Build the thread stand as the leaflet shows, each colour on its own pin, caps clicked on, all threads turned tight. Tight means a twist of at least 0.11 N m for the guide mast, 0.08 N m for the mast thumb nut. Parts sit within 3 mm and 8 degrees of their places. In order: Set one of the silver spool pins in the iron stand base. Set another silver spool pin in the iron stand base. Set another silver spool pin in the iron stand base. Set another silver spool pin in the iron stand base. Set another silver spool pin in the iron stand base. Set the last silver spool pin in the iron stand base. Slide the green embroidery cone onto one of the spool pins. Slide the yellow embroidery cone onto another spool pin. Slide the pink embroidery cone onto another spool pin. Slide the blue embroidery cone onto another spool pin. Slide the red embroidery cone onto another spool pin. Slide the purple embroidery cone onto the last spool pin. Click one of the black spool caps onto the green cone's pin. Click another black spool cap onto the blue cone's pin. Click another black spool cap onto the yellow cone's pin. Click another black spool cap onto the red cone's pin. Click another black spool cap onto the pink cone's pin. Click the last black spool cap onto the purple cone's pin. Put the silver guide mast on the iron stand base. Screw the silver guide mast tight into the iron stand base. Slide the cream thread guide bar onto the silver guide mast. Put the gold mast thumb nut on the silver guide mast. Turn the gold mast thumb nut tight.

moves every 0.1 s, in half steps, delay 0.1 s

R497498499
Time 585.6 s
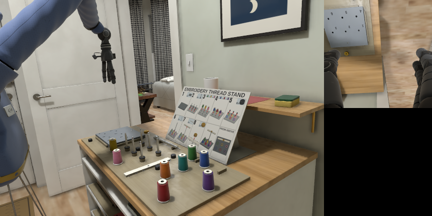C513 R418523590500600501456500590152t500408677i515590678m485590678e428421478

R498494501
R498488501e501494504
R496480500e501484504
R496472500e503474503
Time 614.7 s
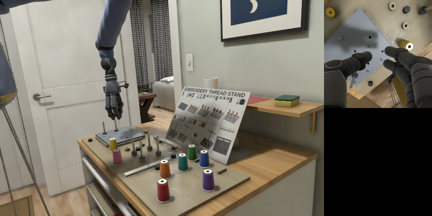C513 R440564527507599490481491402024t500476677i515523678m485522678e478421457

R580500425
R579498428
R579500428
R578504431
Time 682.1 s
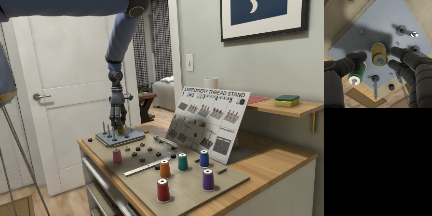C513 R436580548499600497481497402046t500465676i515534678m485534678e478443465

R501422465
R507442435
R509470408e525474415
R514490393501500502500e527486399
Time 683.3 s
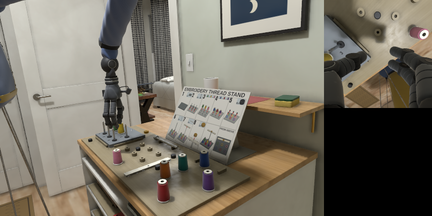C513 R443565496500600500481500402046t500465676i515534678m485533678e487430412

R511512397500500500500
R511522403
R509530413
R506540439
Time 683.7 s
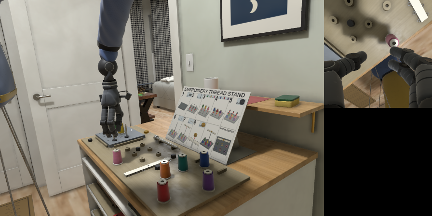C513 R446568475499600500481500402046t500465676i515534678m485533678e485432388

R501540470499500498500e496526467
R498526490
hold
hold
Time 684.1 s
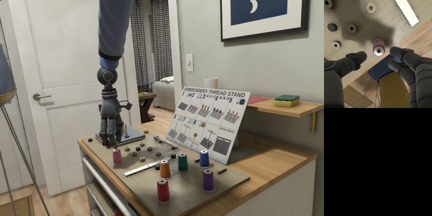C513 R447576466500600500481500402046t500465676i515534678m485533678e484437380

hold
R500510500
R501526502
R498538501
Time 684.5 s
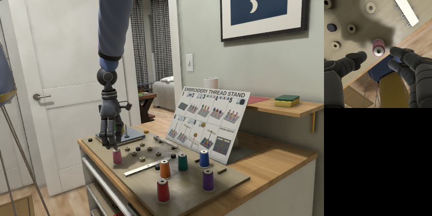C513 R447577466500600500481500402046t500465676i515534678m485533678e484438380

R498540501
R498534501
R496524501
R496512501
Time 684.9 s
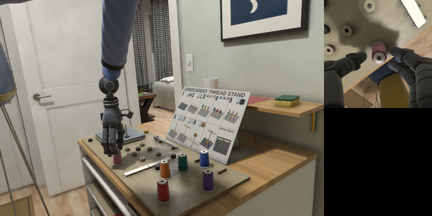C513 R448585466500600500481500402046t500465676i515534678m485533678e485444381

hold
hold
hold
Rt500507500i500492500m500492500
Rt500511500i500488500m500489500
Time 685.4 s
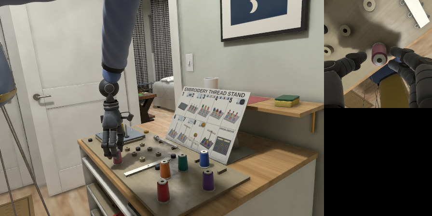C513 R448587466500600500481500402046t500465676i515534678m485533678e485445381

Rt500511500m500489500
Rt500505499i500496499m500496499
Rt500512496i500490497m500491497
Rt500516494i500487495m500488496
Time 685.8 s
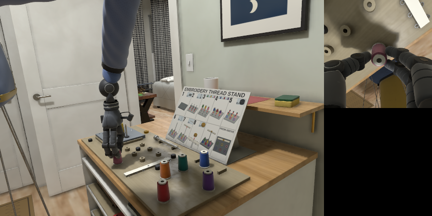C513 R448587466500600500481500402027t500475676i515524678m485524678e485445381

R498486501t500516494i500486495m500487496
R496468501t500516494m500487496
R497444508t500517494i500486496m500487496
R495422519t500516494
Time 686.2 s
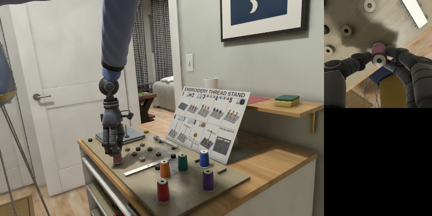C513 R448584466500600500481500402024t500477675i515523677m485523677e485444381

R496412538e502438521
R494414561
R493426580t500515495i500487496m500488497
R492442594
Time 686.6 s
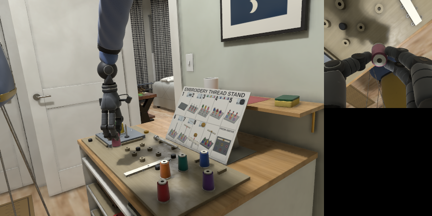C513 R447568473500600500481501402023t500477675i515523678m485523677e485432386

R491456602t500514495i500488496m500489497e508472591
R490466605t500513495e505476599
R490472605i500489496e501484601
R491478607t500512496m500490497e499490595
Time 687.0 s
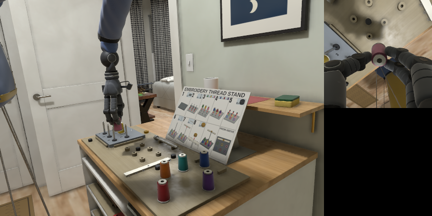C513 R446559493500600500481500402024t500477676i515523678m485523678e486425406

R489486610i500490497
R489490610
R491494607m500491497
R491502602e487506591
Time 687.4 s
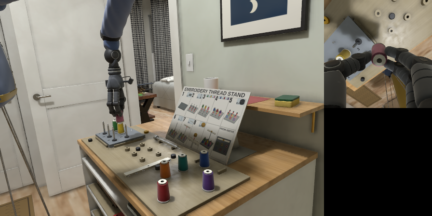C513 R444555516500600499481499402024t500476676i515523678m485523678e485424428

R492514583e488512573
R494528550t500511496e494526545
R495530519
Ri500491497
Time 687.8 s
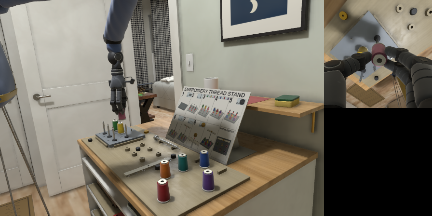C513 R443559533500600499481499402024t500476676i515523678m485523678e483427444

hold
hold
R496498501
hold
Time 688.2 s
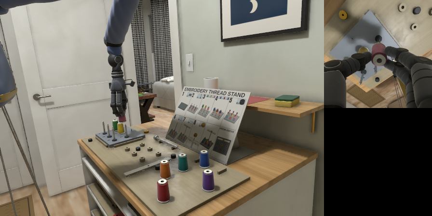C513 R443561533500600500481500402024t500476676i515523678m485523678e483428445

hold
R498500501
hold
R496498501
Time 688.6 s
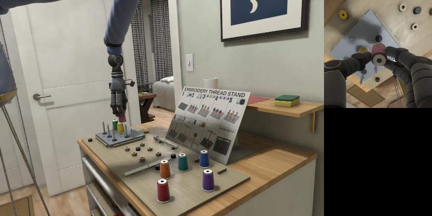C513 R443561533500600500481500402024t500476676i515523678m485523678e483428445

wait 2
R498498501
R502500499
R506500498
R507500497
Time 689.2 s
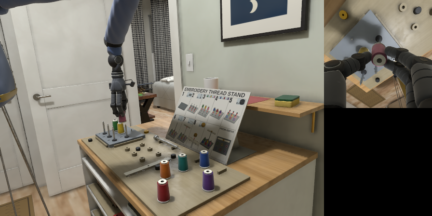C513 R443561533500600500481500402024t500476676i515523678m485523678e483429445

R508502499
R508502499
R508502499
R504504499
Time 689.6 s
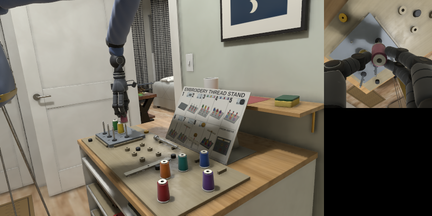C513 R445562533500600500481500402024t500476676i515523678m485523678e484429444

R500508500
R498508501
R498508501
R498510501
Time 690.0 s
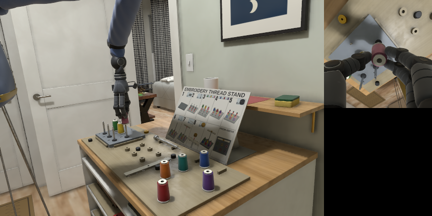C513 R446564532500600500481500402024t500476676i515523678m485523678e484430443

R496510501
R496510501
R497510499
R497510499
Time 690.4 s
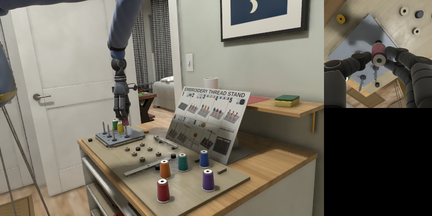C513 R446566533500600500481500402024t500476676i515523678m485523678e484432444

hold
R496500501
hold
hold
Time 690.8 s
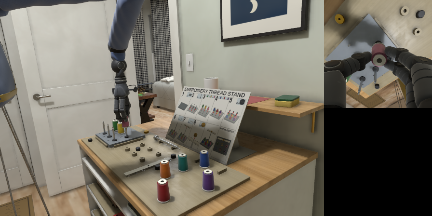C513 R446568532500600500481500402024t500476676i515523678m485523678e484433444

R498510501
R498524501
R498536501
R496540501
R496540501
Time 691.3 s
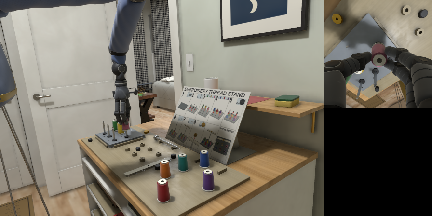C513 R446573532500600500481500402024t500476676i515523678m485523678e484437445

R498534501
R497524499
R496516500
R498506501
